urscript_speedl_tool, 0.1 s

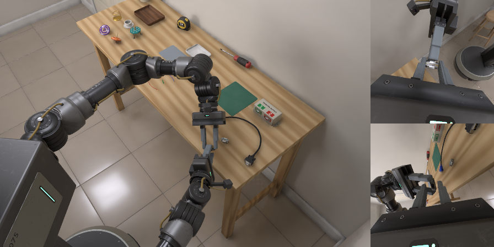R 31 911 565, 24 27 93, 18 93 -31, 27. L 33 909 589, 1 61 -79, -95 25 18, 30. Camera 1049, -5 79 61, 100 6 0

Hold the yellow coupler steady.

speedl(in_tool([0.001, 0.005, 0.021, 0.00, 0.00, 0.00]), a=5) # right
rq_move(192) # right
speedl(in_tool([0.000, 0.000, 0.000, 0.00, 0.00, 0.00]), a=5) # left
rq_move(252) # left
